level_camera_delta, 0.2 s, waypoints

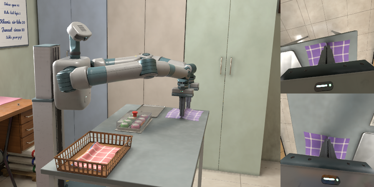R 270 541 1921, 1 100 2, -95 0 32, 2. L 338 540 2116, 0 100 -2, 95 0 -33, 2. Base. Camera 569, 0 21 98, 100 -2 0

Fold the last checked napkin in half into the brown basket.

R501477500500500500501 L501477500500500500501 B500500500
